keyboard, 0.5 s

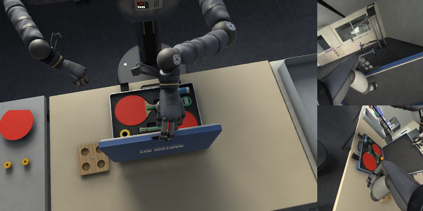R -348 992 528, 2 99 -17, 98 -6 -20, 0, tips 21 44 80, 18 48 125, 6 44 75, -10 40 66, -22 38 59. L -7 800 250, -19 88 -44, -26 39 89, 43, tips 15 -18 124, 24 -76 125, 6 -77 125, -10 -40 66, -22 -39 59. Base. Camera 1138, -2 92 39, 100 2 0

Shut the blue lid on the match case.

L> a22 f31 w118 i3 e6 l5 x2 middle 0 1 -1
